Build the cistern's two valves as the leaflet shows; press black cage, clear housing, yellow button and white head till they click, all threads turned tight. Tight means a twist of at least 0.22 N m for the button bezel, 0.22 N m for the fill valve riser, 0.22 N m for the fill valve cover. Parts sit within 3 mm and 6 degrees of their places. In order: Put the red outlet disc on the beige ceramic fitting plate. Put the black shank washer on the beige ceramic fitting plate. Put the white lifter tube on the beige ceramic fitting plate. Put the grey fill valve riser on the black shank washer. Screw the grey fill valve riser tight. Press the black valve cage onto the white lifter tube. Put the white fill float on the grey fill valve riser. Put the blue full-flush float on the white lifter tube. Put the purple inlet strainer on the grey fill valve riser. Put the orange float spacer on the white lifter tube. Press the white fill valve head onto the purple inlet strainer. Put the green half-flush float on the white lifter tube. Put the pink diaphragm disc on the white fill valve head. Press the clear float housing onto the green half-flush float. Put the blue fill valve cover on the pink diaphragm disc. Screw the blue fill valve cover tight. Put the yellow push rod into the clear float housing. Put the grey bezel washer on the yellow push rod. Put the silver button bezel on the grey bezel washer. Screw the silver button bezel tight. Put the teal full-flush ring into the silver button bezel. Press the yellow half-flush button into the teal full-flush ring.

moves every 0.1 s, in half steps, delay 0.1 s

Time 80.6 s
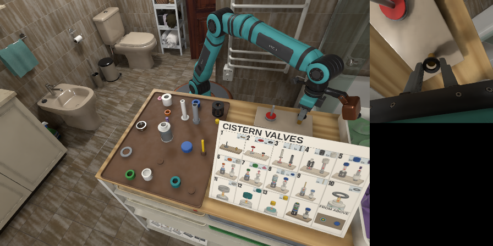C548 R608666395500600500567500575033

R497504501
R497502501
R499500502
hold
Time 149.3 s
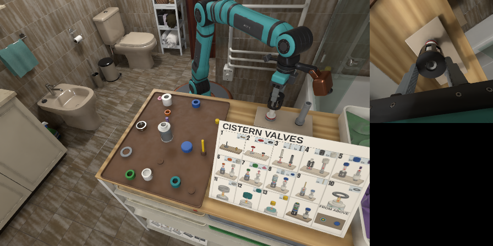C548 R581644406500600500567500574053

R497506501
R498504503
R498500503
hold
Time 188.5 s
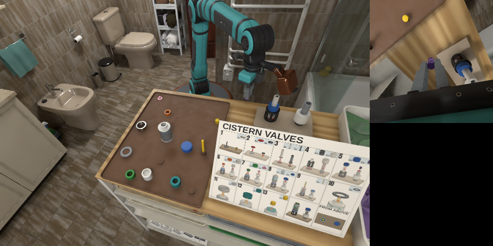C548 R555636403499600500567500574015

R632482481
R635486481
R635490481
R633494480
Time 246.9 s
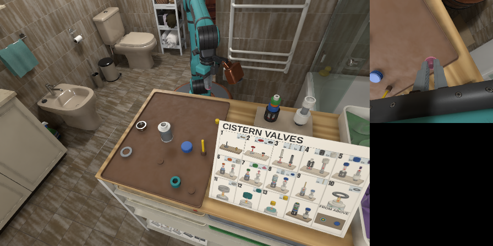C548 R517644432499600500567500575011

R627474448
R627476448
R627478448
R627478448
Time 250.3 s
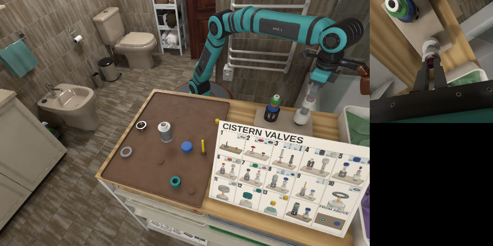C548 R608637395500600500567500575011

R497508501
R496508502
R496510502
R498508503
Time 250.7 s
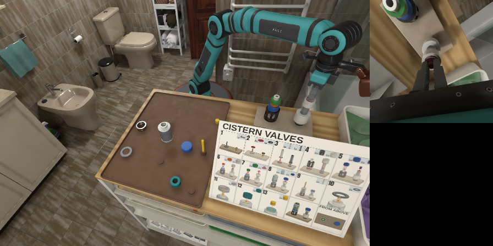C548 R608639395500600500567500575011

R499508502
R499506502
hold
hold
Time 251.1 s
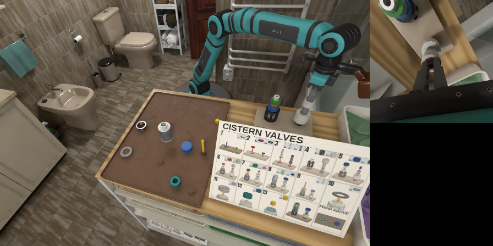C548 R608640395500600500567500575011

hold
R496498502500500500512
hold
hold
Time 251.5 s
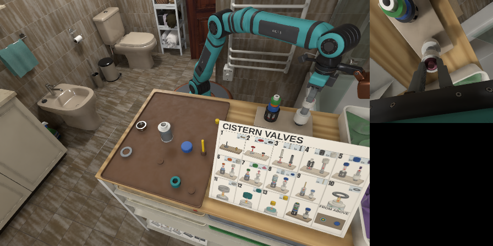C548 R608641395500600500567500575023

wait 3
R497486501
R495472501
R476454502
R452442502
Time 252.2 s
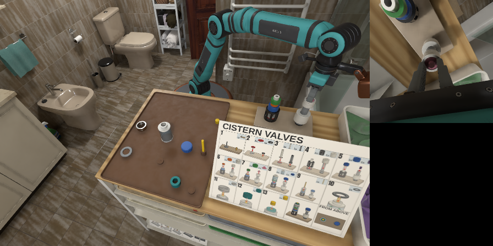C548 R608638395500600500567500575023

R417434502
R392438501500500500540
R372444500500500500540
R365454500500500500535
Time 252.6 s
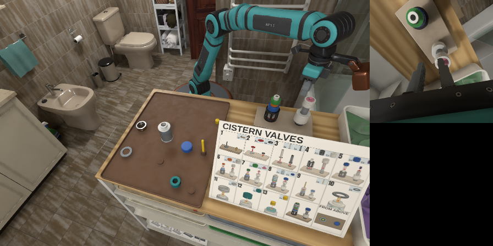C548 R594628395500600500567500575048

R360464500
R360470500
R358474499
R358478499
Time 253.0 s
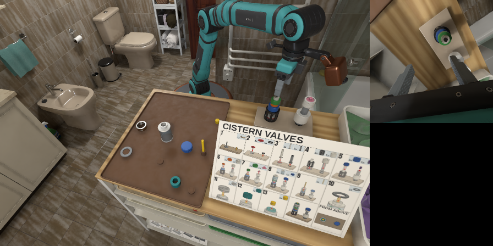C548 R571622394501600500566500575072

R357484501
R357488501
R357494501
R356496500
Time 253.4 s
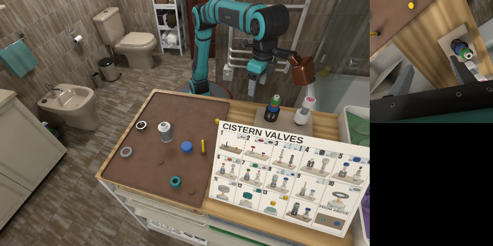C548 R547620393501600500566499575072

R357502501
R358506499
R360510500
R360516500
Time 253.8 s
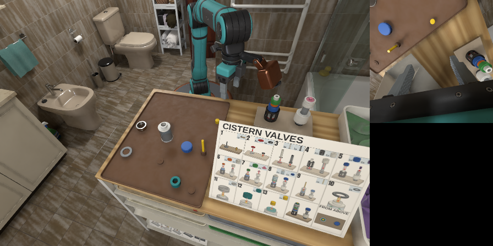C548 R523621393501600500566499575072

R360522500
R361528498
R363536499
R367542500
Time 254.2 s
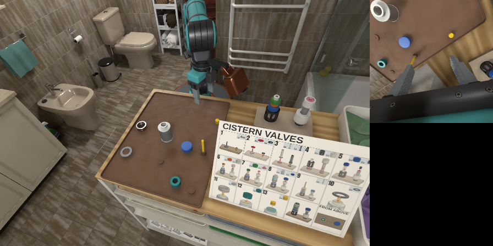C548 R499625392501600500566499575072

R369552501
R373560501
R381568501
R392574501
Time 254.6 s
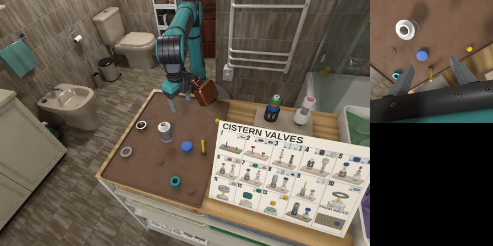C548 R477634391501600500566499575072

R411572500
R430566500
R452550502
R470534503
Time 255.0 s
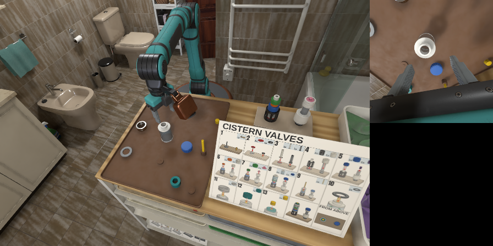C548 R462647391501600500566499575072

R486516503
R496504502
hold
hold
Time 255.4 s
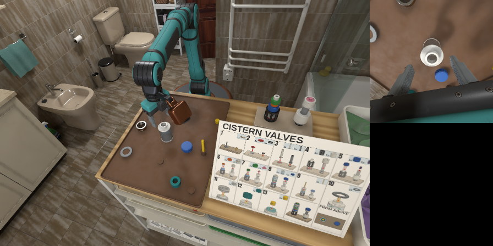C548 R459650391500600500566500575072

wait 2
R503498502
R505498503
hold
R505496503
hold
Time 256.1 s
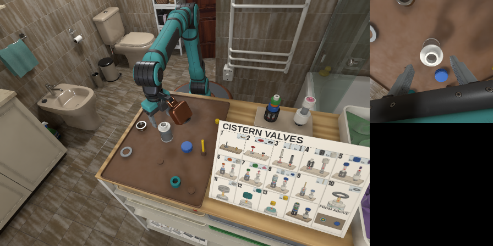C548 R459650391500600500566500575072

hold
hold
R501506503
R501518503
R501538503
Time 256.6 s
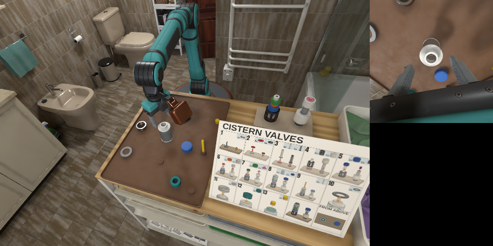C548 R459651391500600500566500575072

R501556503
R502564501
R502566504
R503556502
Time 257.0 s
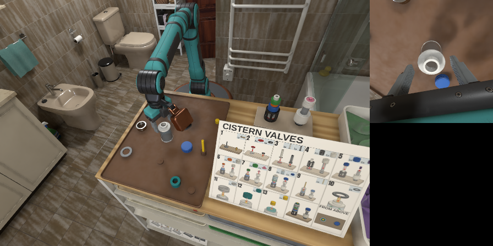C548 R459662391500600500566500575072

R502546504
R501532503
R502520501
hold
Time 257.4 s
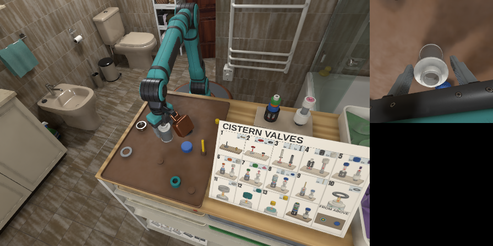C548 R459669391500600500566500575072

hold
hold
R501496503500500500472
hold
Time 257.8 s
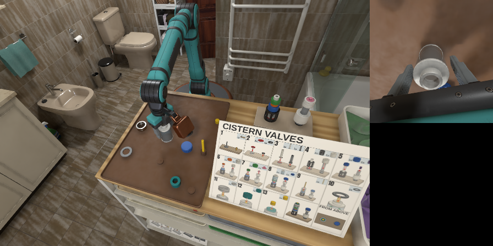C548 R460669391500600500566500575064

hold
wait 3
R502486501
R502472501
R503446502
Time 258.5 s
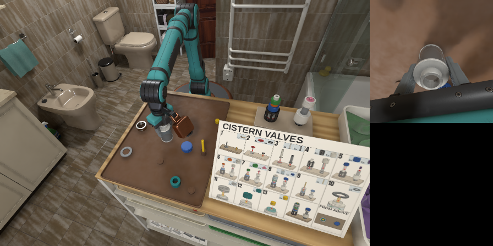C548 R459669391500600500566500575056

R510424503
R523398504
R540386508
R562384509
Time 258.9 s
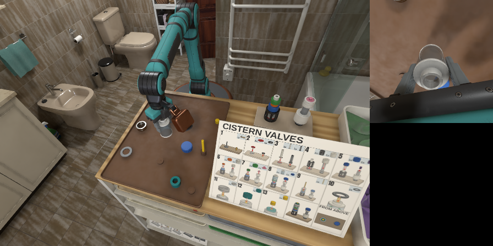C548 R461656391500600500566500575056

R579390512
R593402512
R602410512
R610420515
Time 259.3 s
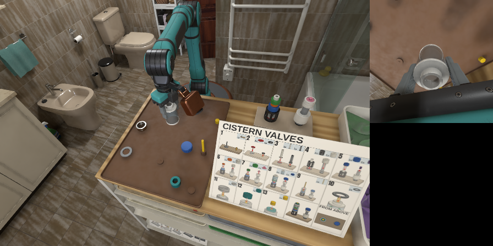C548 R474638393500600500566500575056

R616426516
R621434516
R623440516
R625448517
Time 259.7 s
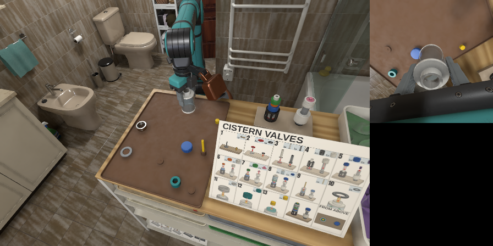C548 R494626395500600500566500575056

R628454516
R630460517
R632466516
R632472516
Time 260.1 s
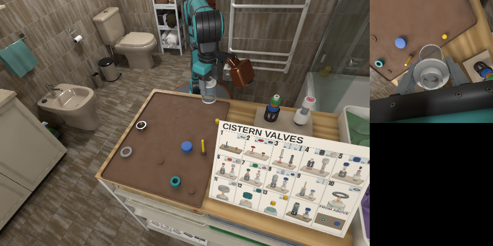C548 R513619398500600500567500575056

R632476516
R632482516
R634488517
R634496517
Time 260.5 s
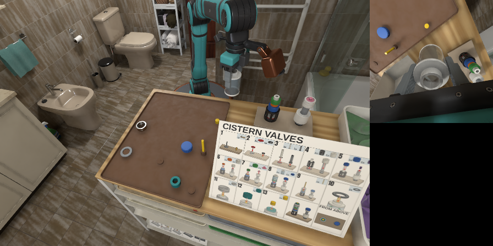C548 R538615401500600500567500575056

R634502517
R632512516
R630524517
R621542516
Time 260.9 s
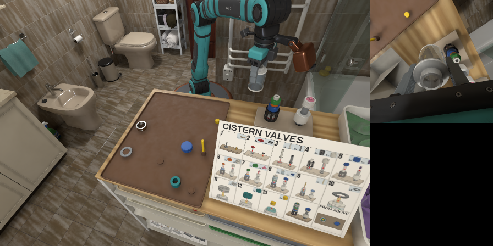C548 R561616404500600500566500575056

R607558515
R580574511
R553586509
R526588504
